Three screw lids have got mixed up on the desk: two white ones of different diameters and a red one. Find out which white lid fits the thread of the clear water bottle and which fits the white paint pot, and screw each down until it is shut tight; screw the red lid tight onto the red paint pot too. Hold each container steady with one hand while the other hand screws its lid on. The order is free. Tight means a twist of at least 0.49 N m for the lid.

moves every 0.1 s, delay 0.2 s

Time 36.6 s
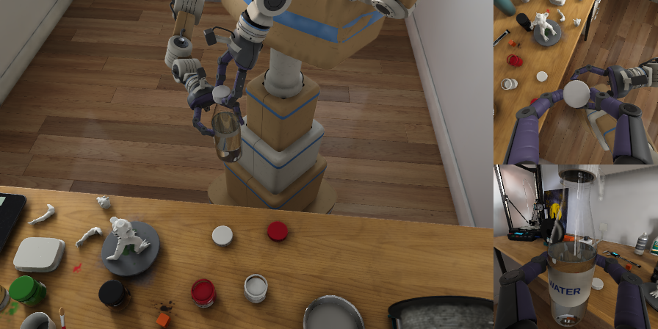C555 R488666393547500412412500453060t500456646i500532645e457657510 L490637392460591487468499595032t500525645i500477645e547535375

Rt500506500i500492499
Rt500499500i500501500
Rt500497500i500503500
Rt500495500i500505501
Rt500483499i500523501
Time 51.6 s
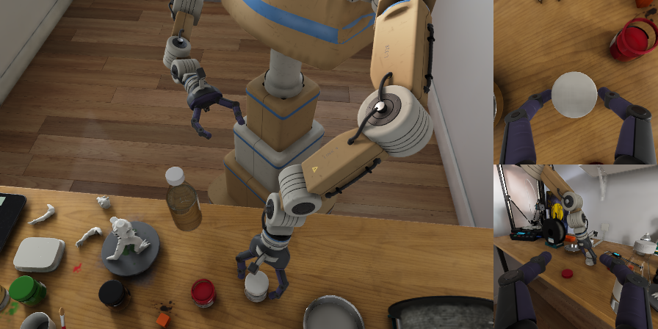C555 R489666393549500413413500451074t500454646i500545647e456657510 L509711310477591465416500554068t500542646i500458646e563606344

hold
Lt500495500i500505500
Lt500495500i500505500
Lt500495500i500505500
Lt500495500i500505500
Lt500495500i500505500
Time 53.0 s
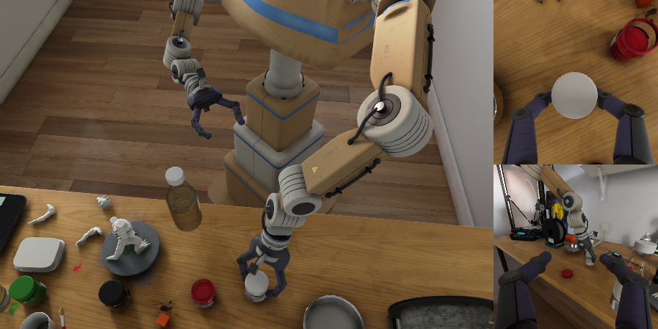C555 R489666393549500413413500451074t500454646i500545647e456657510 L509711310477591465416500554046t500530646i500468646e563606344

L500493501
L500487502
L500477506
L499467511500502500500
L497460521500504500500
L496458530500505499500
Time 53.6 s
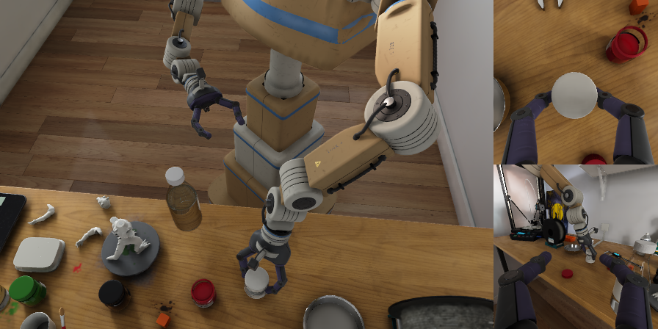C555 R489666392549500413413500451074t500454646i500545647e456657510 L509704311477591465416500555046t500530646i500468646e564603343

L495458538500506499500
L494462543500508500500
L493467547500509500500
L494471548501509499500
L493473550501509499500
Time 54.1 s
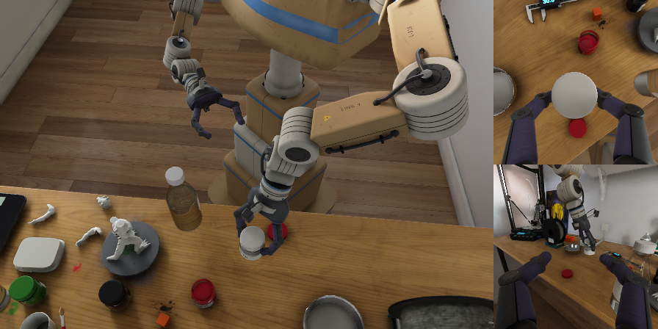C555 R489666393549500413413500451074t500454646i500545647e456657510 L506684328473590467423500564046t500530646i500468646e570591341

L492474552500509499500e476482505
L492474552500509500500e471479507
L493475551500509500500
L493476551501509499500
L492477550501508499500
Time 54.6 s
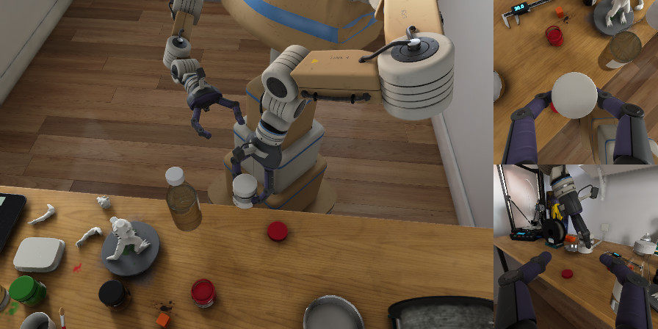C555 R489666393549500413413500451074t500454646i500545647e456657510 L502670357467590472436500577046t500530646i500468646e558580344

L490481547500507499500e458480522
L488486543500505500500e458474528
L487491538500503500500e462479528
L487494534e466490527
L487497530e472495523
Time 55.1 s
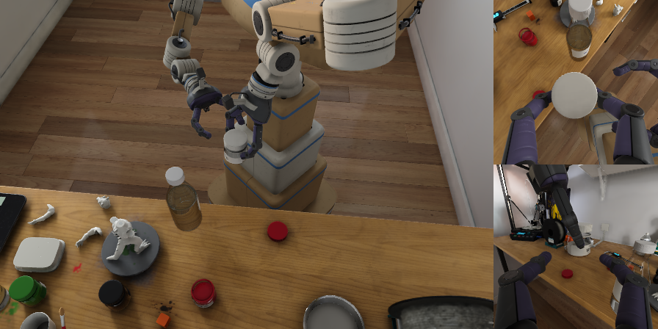C555 R488666393549500413413500451074t500454646i500545647e456657510 L496662379465591476445500583046t500530646i500468646e537568356

L488498527501501500500e477491525
L490498521e484490521
L494498513500500500500e490493514
L498499506
L500499502
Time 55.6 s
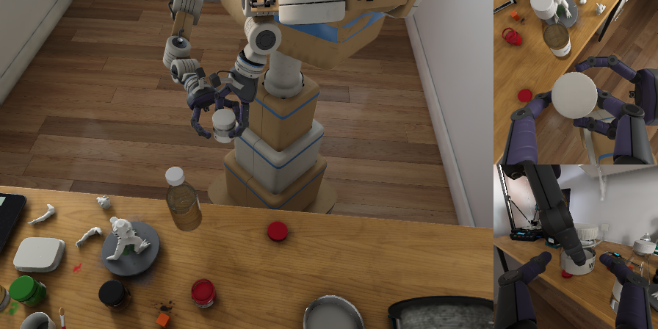C555 R488666393549500413413500451074t500454646i500545647e456657510 L490661391465591477445500584046t500530646i500468646e526564367

hold
Rt500505500i500495500
hold
Rt500505500i500495500
Rt500505500i500495500
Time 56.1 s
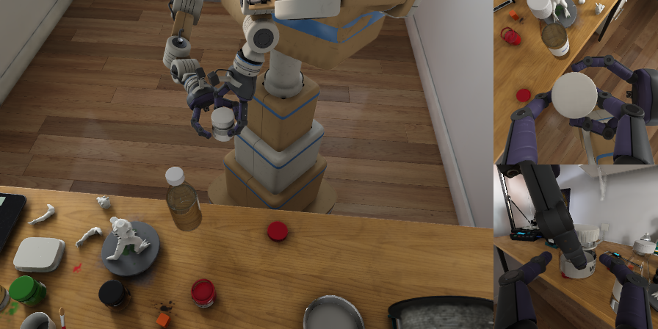C555 R488666393549500413413500451070t500457646i500543647e456657510 L489661392465591477445500584046t500530646i500468646e525564369

Rt500505500i500495500
Rt500505500i500495500
Rt500505500i500495500
Rt500505500i500495500
Rt500505500i500500499
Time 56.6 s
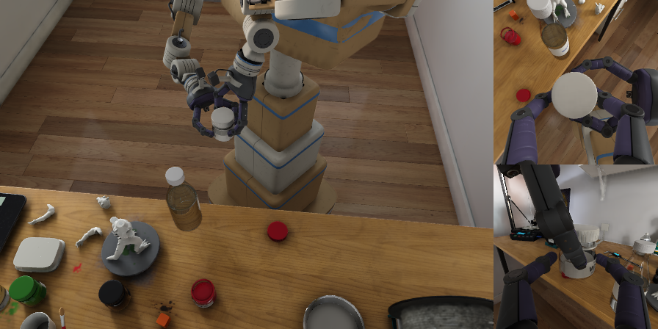C555 R488666393549500413413500451055t500465646i500536647e456657510 L489661392465591477445500584046t500530646i500468646e525564369

Rt500505500i500501500
Rt500505499i500492499
Rt500512497i500477496
Rt500519494i500466490
Rt500521493i500465489
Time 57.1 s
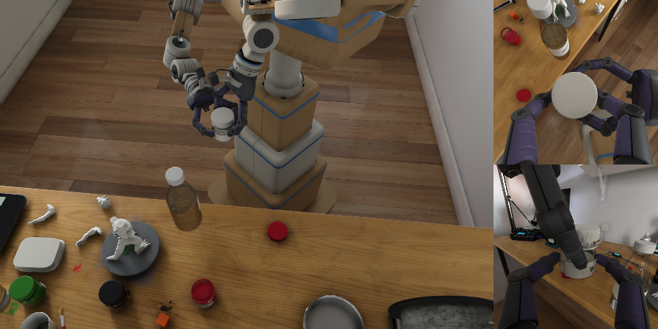C555 R488666393549500413413500451051t500469646i500536647e456657510 L489661392465591477445500584046t500530646i500468646e525564369

Rt500523492i500465488
hold
hold
Rt500522493
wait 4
L502499500
hold
hold
hold
Rt500531488i500453479 Lt500488498i500518496
Rt500535485i500449475 Lt500499500i500501500
Ri500448474 Lt500502500i500498500
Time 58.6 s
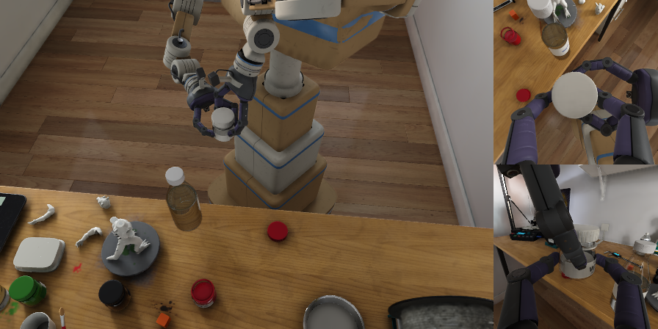C555 R489666393548500413413500452048t500470646i500534646e456657510 L489661392465591477445500584046t500530646i500468646e525564369

Lt500503499i500496500
Lt500510500i500490500
Lt500511500i500490500
Lt500508500i500493500
Lt500502500i500498500
L500497501501496498500
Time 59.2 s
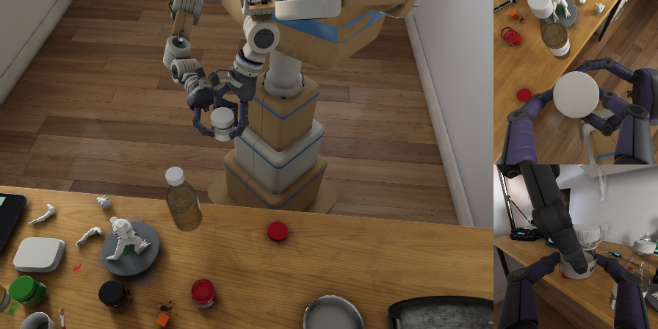C555 R488666393549500413413500451047t500470646i500534646e456657510 L490661391465591477445500584067t500542646i500459647e525564369

L499494501504488494500
L499490500510477489500
L498486499516465486500
L498485498519457486500
L499487498518454490500
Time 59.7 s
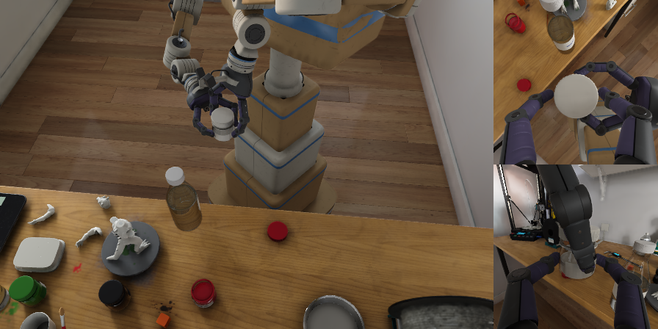C555 R488666393549500413413500451047t500470646i500534646e456657510 L489659391477595478432500573068t500543646i500458647e526562369

L500490499514451495500e507503491
L501494500508448499500e504499497
L501497501502448500500e501500499
L501498501500447500500
L501499501500447500500e500500500
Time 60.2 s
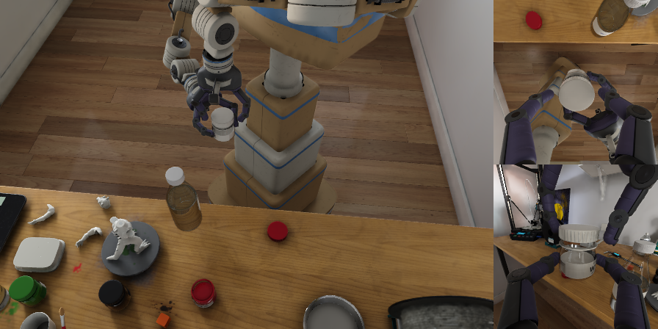C555 R488666393549500413413500451047t500470646i500534646e456657510 L489654391500600499400500495068t500543646i500458647e530562364

L501499501500447501500
L501499501500448501500e500502499
L501499501500447501500e500498501
L501499500500446500500
L501498501500447500500
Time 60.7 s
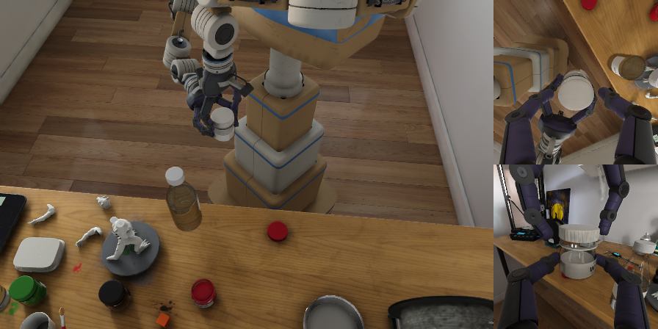C555 R488666393549500413413500451047t500470646i500534646e456657510 L489654391500600499455500411068t500543646i500458647e530563364

L501498501500447500500e500500500
L501499500500446500500e500497501
L501499501500447501500
L501499501500449501500e500500500
L502499501500455500500
